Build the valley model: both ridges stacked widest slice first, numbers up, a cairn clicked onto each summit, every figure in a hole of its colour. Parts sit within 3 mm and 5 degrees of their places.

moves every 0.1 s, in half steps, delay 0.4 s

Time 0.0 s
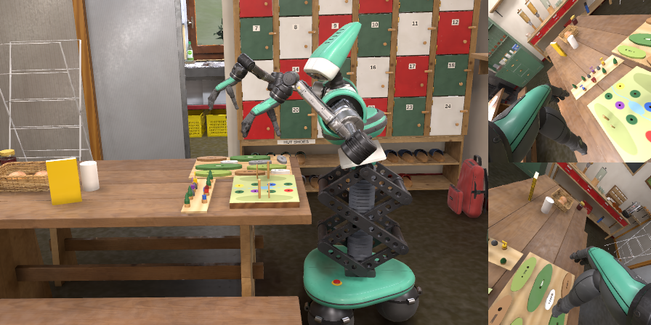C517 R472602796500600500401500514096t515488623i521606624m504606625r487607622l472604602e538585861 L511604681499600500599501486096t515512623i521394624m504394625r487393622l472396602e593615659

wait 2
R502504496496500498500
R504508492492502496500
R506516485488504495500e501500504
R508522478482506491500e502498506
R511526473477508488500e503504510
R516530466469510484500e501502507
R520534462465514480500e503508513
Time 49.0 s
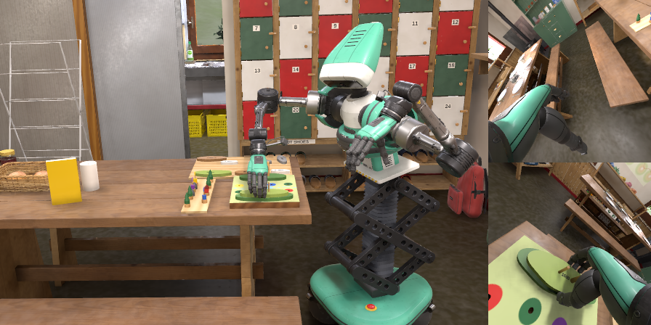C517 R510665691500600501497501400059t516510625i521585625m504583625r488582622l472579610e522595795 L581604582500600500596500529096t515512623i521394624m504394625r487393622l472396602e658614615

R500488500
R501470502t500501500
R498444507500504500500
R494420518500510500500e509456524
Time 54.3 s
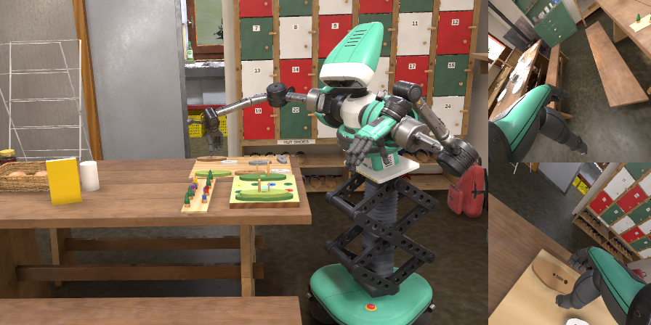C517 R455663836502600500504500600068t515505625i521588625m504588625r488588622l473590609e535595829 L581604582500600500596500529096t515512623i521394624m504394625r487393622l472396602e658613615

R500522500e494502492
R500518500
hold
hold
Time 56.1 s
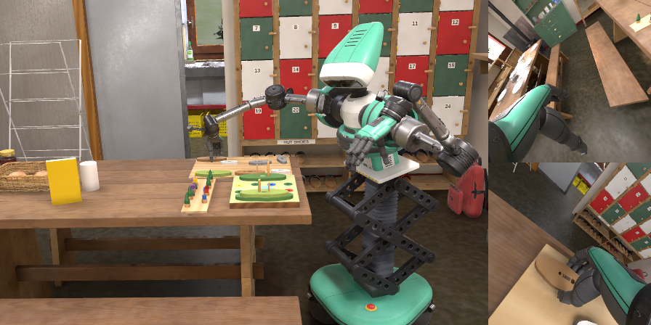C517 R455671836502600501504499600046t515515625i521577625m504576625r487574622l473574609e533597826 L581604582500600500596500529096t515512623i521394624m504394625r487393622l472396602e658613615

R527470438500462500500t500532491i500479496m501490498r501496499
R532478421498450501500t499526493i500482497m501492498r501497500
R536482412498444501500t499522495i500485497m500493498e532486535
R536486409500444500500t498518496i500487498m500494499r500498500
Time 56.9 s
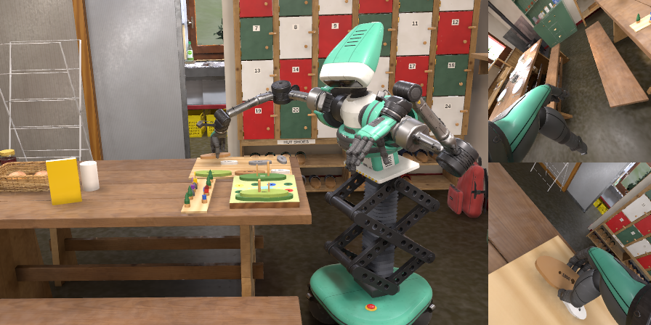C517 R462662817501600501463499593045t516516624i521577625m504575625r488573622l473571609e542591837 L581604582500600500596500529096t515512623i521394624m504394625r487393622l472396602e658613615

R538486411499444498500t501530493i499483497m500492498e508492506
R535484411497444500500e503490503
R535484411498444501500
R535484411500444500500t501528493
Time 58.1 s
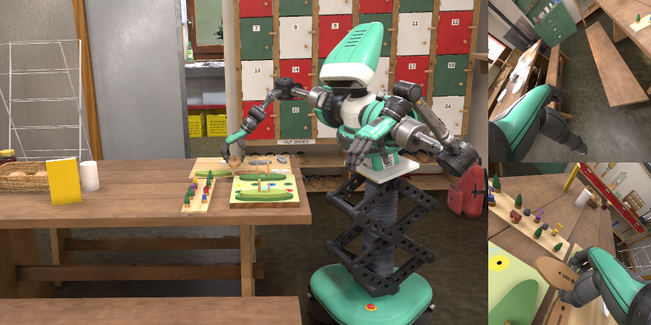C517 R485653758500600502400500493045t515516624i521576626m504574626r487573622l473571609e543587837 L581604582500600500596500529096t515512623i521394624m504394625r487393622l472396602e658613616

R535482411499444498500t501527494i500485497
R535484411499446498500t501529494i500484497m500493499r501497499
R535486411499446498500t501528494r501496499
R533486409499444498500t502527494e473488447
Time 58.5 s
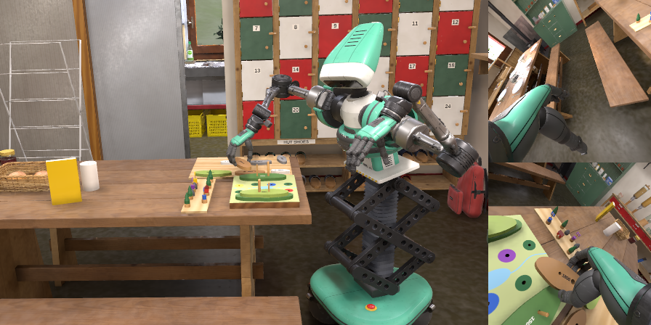C517 R491650741500600502410501457045t515515624i521576625m504574625r487573621l473571609e539585832 L581604582500600500596500529096t515512623i521394624m504394625r487393622l472396602e658614615

R532484411497444500500t501526494r500497500e471492441
R535484411498444501500t501524495i499485497e473498437
R533484412500446500500e472508429
R530484417499450498500t501523495i500486497m501494498e475514430
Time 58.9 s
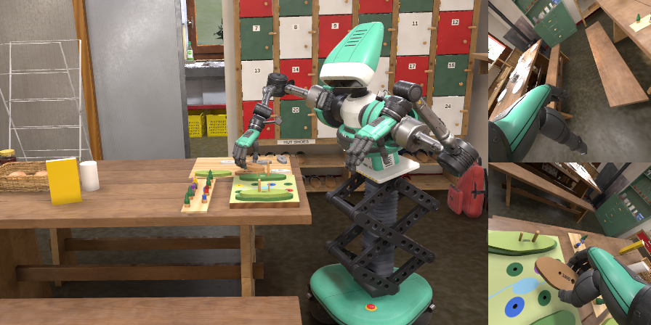C517 R499647722500600502435502424045t515516624i521576626m504575625r488573622l473571609e533582822 L581604582500600500596500529096t515512623i521394624m504394625r487393622l472396602e658613615

R528490427499454498500e479520434
R519504451499468498500e487516456
R509514474497484500500t501524495r500496499e492514475
R502512490t502526494i499485497m500493498
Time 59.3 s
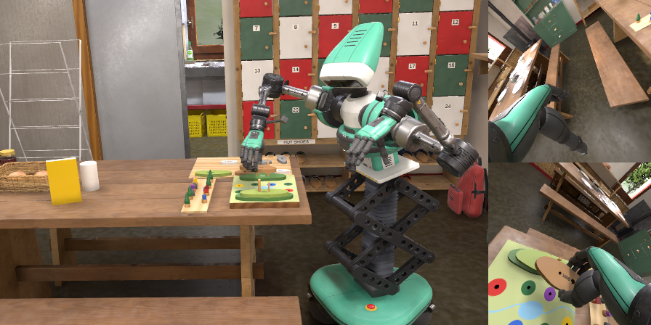C517 R507643700499600502476502403045t515516624i521576625m504575625r487573622l473571609e525582804 L581604582500600500596500529096t515512623i521394624m504394625r487393622l472396602e658613616

hold
R501500502500500500500
R501500502
hold
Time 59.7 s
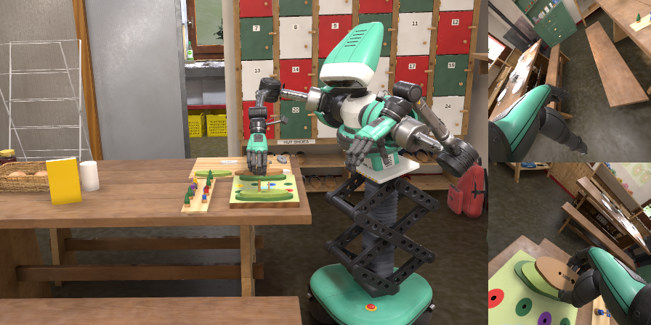C517 R511645691500600501496501400045t515515624i522576625m504575625r487573622l473571609e523585797 L581604582500600500596500529096t515512623i521394624m504394625r487393622l472396602e658613615

hold
hold
hold
hold
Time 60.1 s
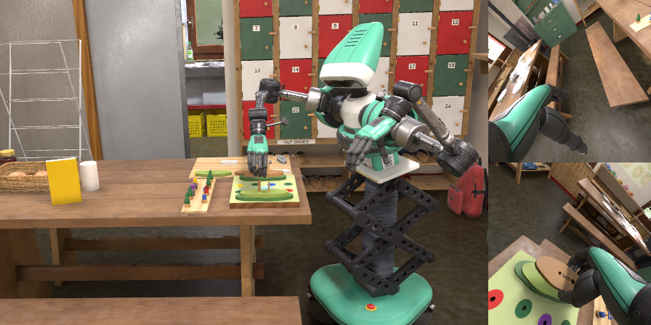C517 R511645691500600501496501400045t515516624i521576625m504574625r487573622l473571609e523585797 L581604582500600500596500529096t515512623i521394624m504394625r487393622l472396602e658613615

R500500500
R500502500
R500506500
R502510499500498500500
R502510499
R499510498
R499510498
R500510500
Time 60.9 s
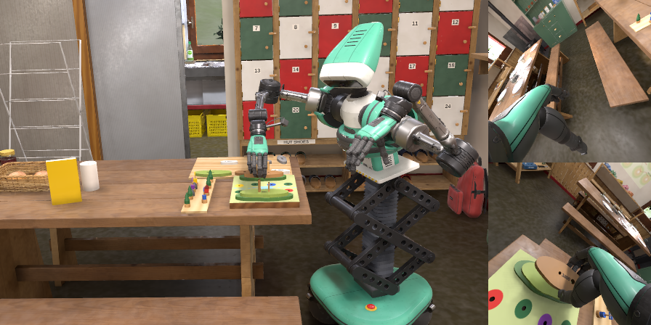C517 R511647691500600501497501400045t515516624i521576625m504574625r487573622l473571609e523586796 L581604582500600500596500529096t515512623i521394624m504394625r487393622l472396602e658613615

R501508502
R501508502
R500510500
R500510500
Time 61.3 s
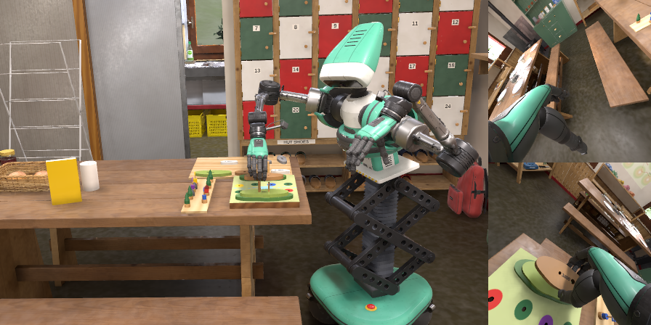C517 R511649690500600501497501400045t515516624i521576625m504574625r487573622l473571609e523587796 L581604582500600500596500529096t515512623i521394624m504394625r487393622l472396602e658613615

R500510500
R500510500t500526495
R500508500
R500506500
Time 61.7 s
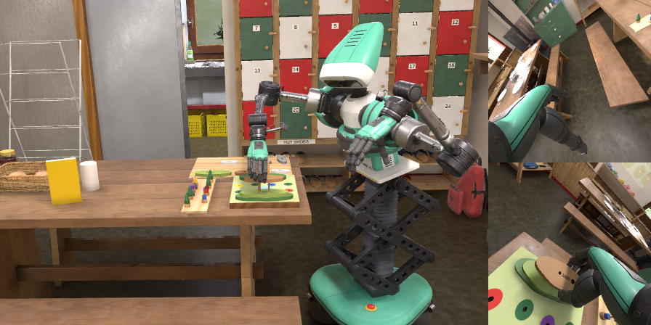C517 R511651691500600501497501400045t515516624i521576625m504574625r487573622l473571609e523588796 L581604582500600500596500529096t515512623i521394624m504394625r487393622l472396602e658613615

R500504500
Rt500524495m500494499
hold
hold
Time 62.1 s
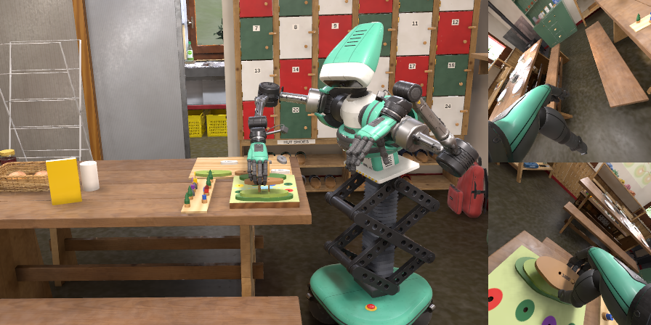C517 R511653691500600501497501400045t515515625i521576625m504574625r487573622l473571609e522589796 L581604582500600500596500529096t515512623i521394624m504394625r487393622l472396602e658613615

R500512500
R498524501i500486497
R498530501
R500530500t500523495r501497499
R500524500e499504496
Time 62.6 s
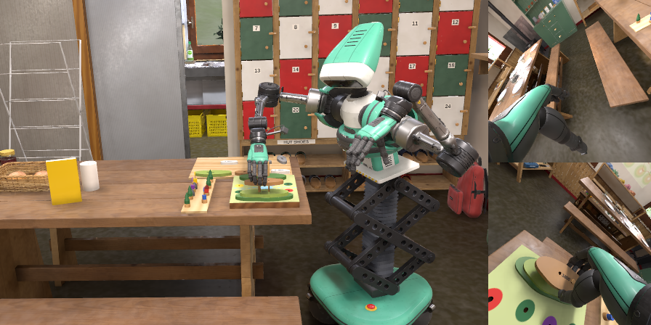C517 R511654690500600501497501400045t515515625i521576625m504574625r487573622l473571609e522589795 L581604582500600500596500529096t515512623i521394624m504394625r487393622l472396602e658613615

R498518501
R500508500t500525494i499485497r500498500
Rt500527494
Rt501528494m500493498r500497500
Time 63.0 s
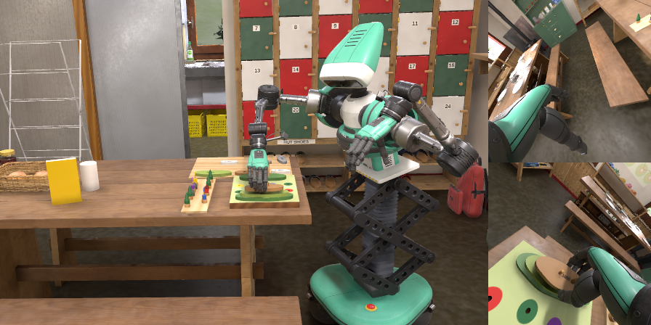C517 R511660691500600501497501400045t515515624i522576625m504574625r488573622l473571609e522592795 L581604582500600500596500529096t515512623i521394624m504394625r487393622l472396602e658613615

Ri499484497
Rt501521496i500488498m500495499r500497499
Rt500507500i500496500m500498500r500499500
Rt500499500i500501500m500501500r500501500l500501500
Rt500499500i500501500m500502500r500502500l500502500
Rt500499500i500502500m500502500r500503500l500503500
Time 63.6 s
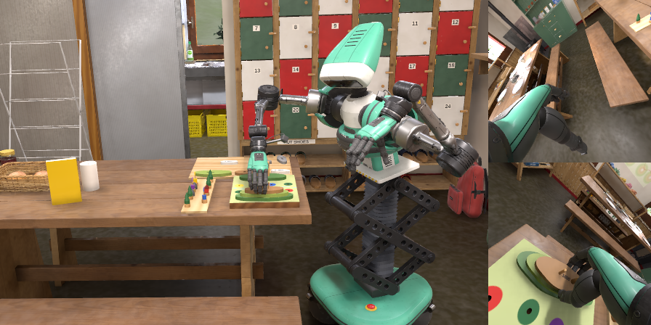C517 R511662690500600501497501400047t515514625i521577626m504575625r488573622l473571609e522592795 L581604582500600500596500529096t515512623i521394624m504394625r487393622l472396602e658613615

Rt500498500i500502500m500503500r500503500l500503500
Rt500495500i500506500m500506500r500507500l500507500
Rt500491500i500510500m500511500r500513500l500516499
Ri500509500m500510500r500512500l500515499
Rt500496500m500507500l500510499
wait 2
R500496500
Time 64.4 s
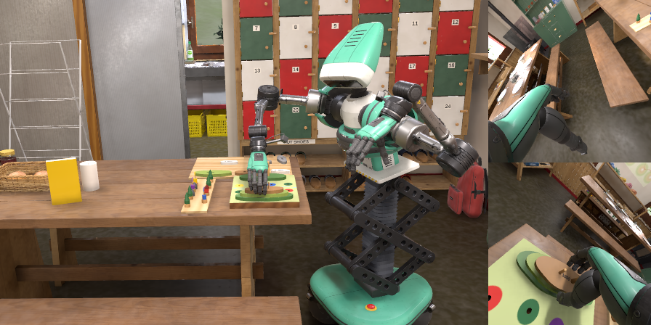C517 R511662691500600501497501400060t515508625i521584626m504582625r488582622l472581610e522592795 L581604582500600500596500529096t515512623i521394624m504394625r487393622l472396602e658613615

R501480502
R498460504
R493432514
R482412528e510468531
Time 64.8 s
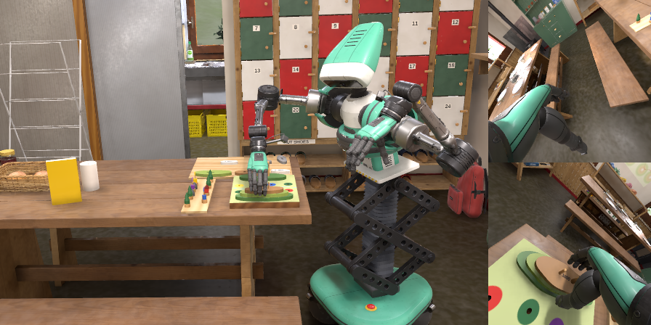C517 R511662691500600501497501400070t515504625i521589626m504589625r488590622l472591608e522592795 L581604582500600500596500529096t515512623i521394624m504394625r487393622l472396602e658613615

R465416555e514476551
R449436582e517490564
R439458598e519504570
R434472605e522512570
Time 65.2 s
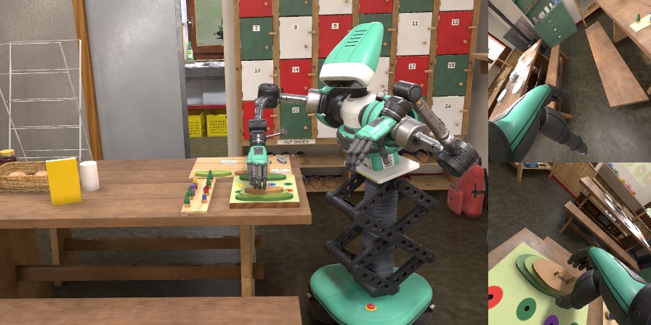C517 R509651692500600501497501400070t515504625i521589626m504589625r488590622l472591608e523587799 L581604582500600500596500529096t515512623i521394624m504394625r487393622l472396602e658613615

R433484606e524518566
R431490608e524516556
R431496608e522512544
R431500608
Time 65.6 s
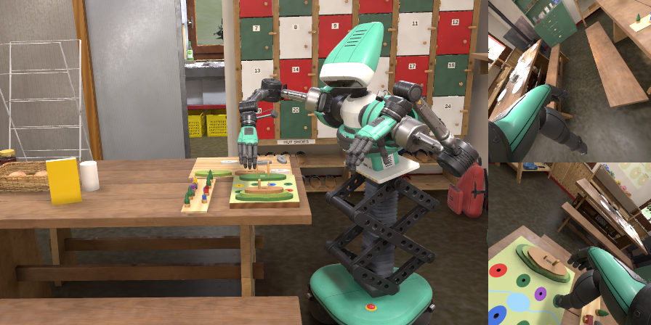C517 R498638710499600501497501400070t515504625i521589626m504589625r488590622l472591608e528587814 L581604582500600500596500529096t515512623i521394624m504394625r487393622l472396602e658613615

R431504608
R434512608
R434518605e509512516
R434530602e504512507
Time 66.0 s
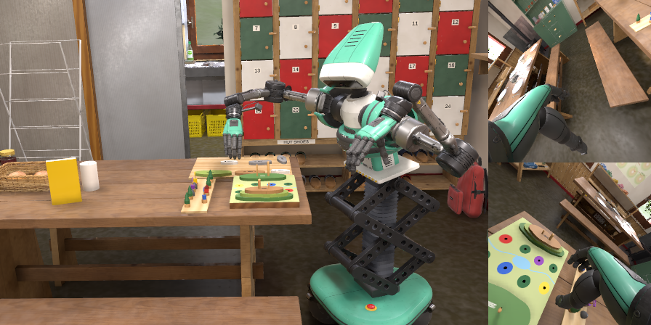C517 R484637733500600501497501400070t515504625i521589626m504589625r488590622l472591608e533590824 L581604582500600500596500529096t515512623i521394624m504394625r487393622l472396602e658613616

R439548595501500502500e498518501
R443564587
R451580575
R459584560
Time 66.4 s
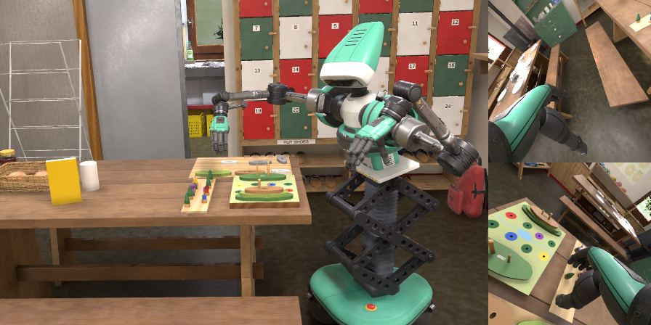C517 R472639754500600501497501400070t515504625i521589626m504589625r488590622l472591608e535593828 L581604582500600500596500529096t515512623i521394624m504394625r487393622l472396602e658613616

R475570539
R489546517
R497520505
R500504500
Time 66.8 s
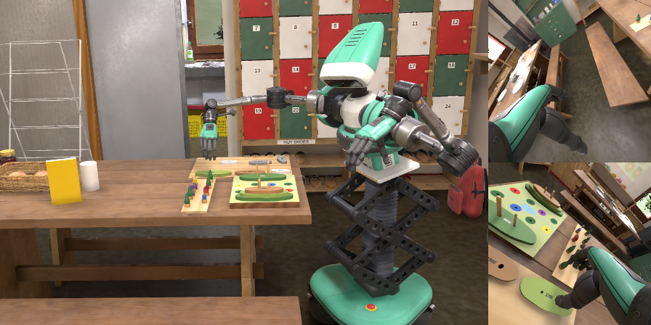C517 R460652773500600501498501400070t515504625i521589626m504589625r488590622l472591608e533599827 L581604582500600500596500529096t515512623i521394624m504394625r487393622l472396602e658613616

R502500499
hold
hold
hold
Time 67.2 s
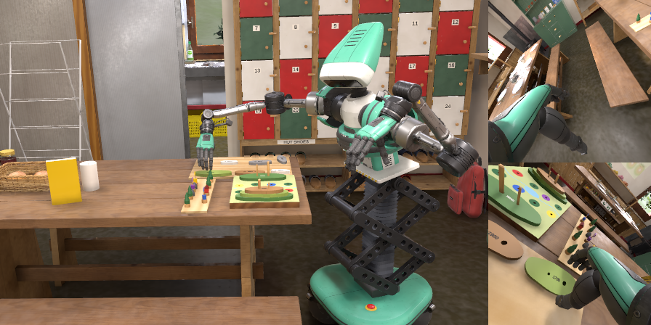C517 R456663778500600501498501400070t515504625i521589626m504589625r488590622l472591608e532603825 L581604582500600500596500529096t515512623i521394624m504394625r487393622l472396602e658613616

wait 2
R500508500
R501518502
R501522502
R501522502
R502520499e493502495
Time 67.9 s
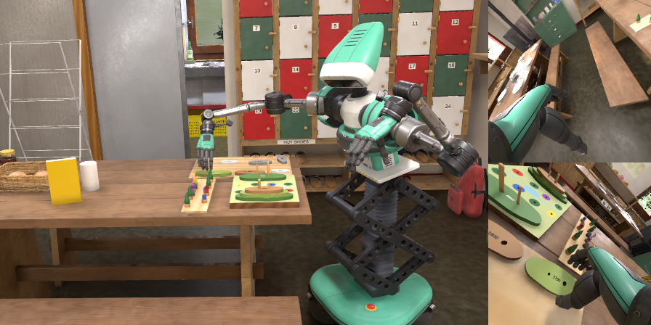C517 R456663778500600501498501400070t515504625i521589626m504589625r488590622l472591608e532603825 L581604582500600500596500529096t515512623i521394624m504394625r487393622l472396602e658613616

R502520499500500497500
R500516500
R500514500500500500500
hold
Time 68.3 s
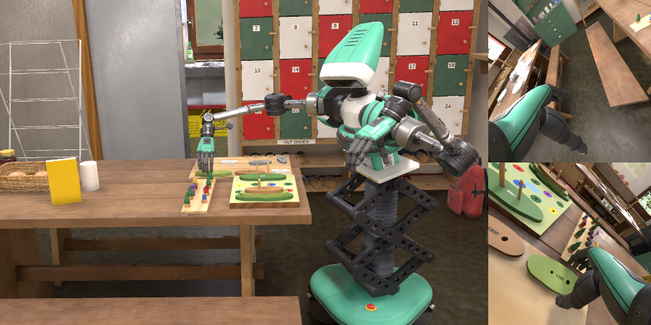C517 R457668778500600501498501400070t515504625i521589626m504589625r488590622l472591608e532605824 L581604582500600500596500529096t515512623i521394624m504394625r487393622l472396602e658613616

R501502502
hold
hold
Rt500502500i500498500m500497500r500498500l500497501
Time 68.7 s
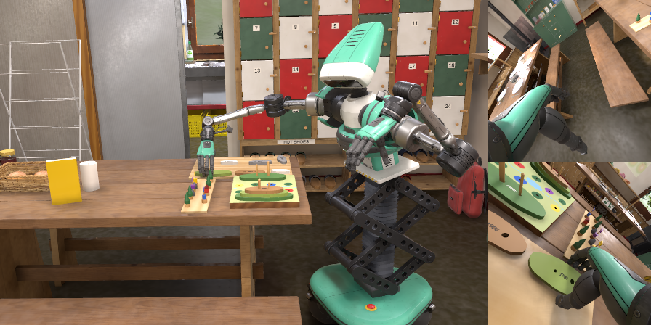C517 R457672778501600501498501400070t515504625i521589626m504589625r488590622l472591608e531606823 L581604582500600500596500529096t515512623i521394624m504394625r487393622l472396602e658613615

Rt500508500i500492500m500492500r500492500l500492501
Rt500511500i500489500m500489500r500489500l500489500
Rt500505500i499498500m500499500r500495500l500496500
Rt501518498i499492499m500496499r500497500l500498500
Rt502534493i499484498m500492498
